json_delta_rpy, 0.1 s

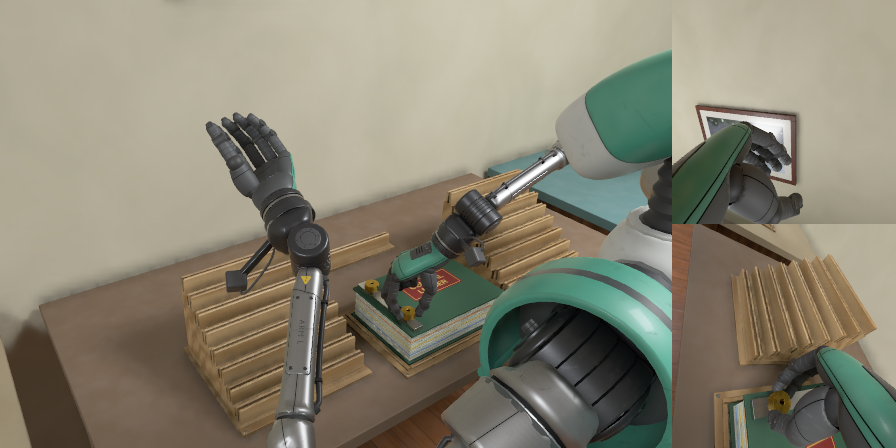R 411 -47 99, -2 -1 -100, 75 66 -2, 18, tips 15 30 124, 24 63 125, 6 65 125, -10 41 57, -21 41 52. L 558 232 470, 65 23 73, -62 71 32, 34, tips 15 -22 125, 21 -71 125, 4 -72 126, -13 -72 121, -28 -74 110. Base. Camera -67 662 738, 60 -64 -48, -72 -69 2

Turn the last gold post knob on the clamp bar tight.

{"right": {"rotation": {"roll": -0.1, "pitch": 0.0, "yaw": -11.3}, "grip": 0.04, "little": {"little_x": -0.7, "little_y": 1.7, "little_z": -1.6}}, "left": {"grip": 0.35}}
